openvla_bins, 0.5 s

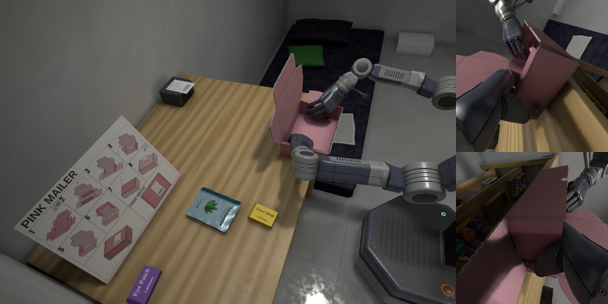R 345 -154 1143, -58 31 76, -37 72 -58, 0, tips 14 37 124, 21 50 125, 4 50 125, -12 49 122, -27 49 109. L 240 7 1008, -19 26 95, -48 82 -33, 29, tips 15 -37 125, 21 -83 126, 4 -79 126, -13 -74 122, -27 -68 109. Base. Camera 1613, -14 -64 -76

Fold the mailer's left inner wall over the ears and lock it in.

126 128 129 129 128 133 0 128 128 128 128 128 128 128 128 128 128 128 128 128 128 128 128 128 128 128 128 128 4 130 116 122 128 136 127 128 133 127 128 128 128 128 121 128 128 128 128
